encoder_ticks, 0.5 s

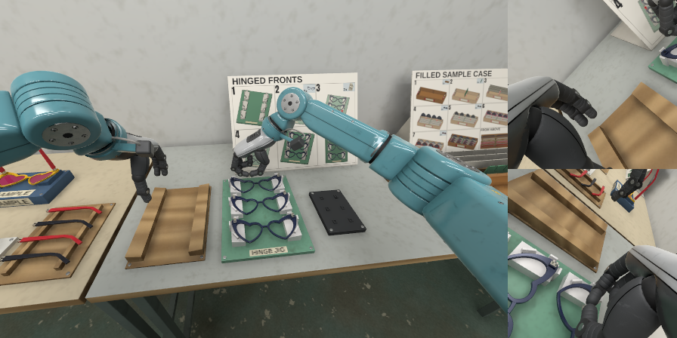R joints 98 25 -68 68 97 -73 -36, 644 -89 55, -1 1 -100, 26 96 0, 0, tips 18 37 106, 20 53 108, 7 45 63. L joints 116 39 -85 107 69 -79 61, 593 129 113, -1 0 -100, -99 17 1, 71, tips 15 -4 124, 21 -90 126, 4 -90 126. Torso joints 148. Base. Camera 228 -18 393, 79 -16 -60, -20 -98 0
3158,2337,1279,2823,3152,1212,1640,0,18,37,106,20,53,108,7,45,63,3367,2492,1078,3270,2828,1146,2737,71,15,-4,124,21,-90,126,4,-90,126,148,0,0,2048

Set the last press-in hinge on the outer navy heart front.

3170,2204,1285,2625,3159,1195,1504,0,18,43,103,20,48,105,7,45,63,3366,2493,1078,3270,2828,1147,2737,71,15,-4,124,21,-90,126,4,-90,126,148,0,0,2048
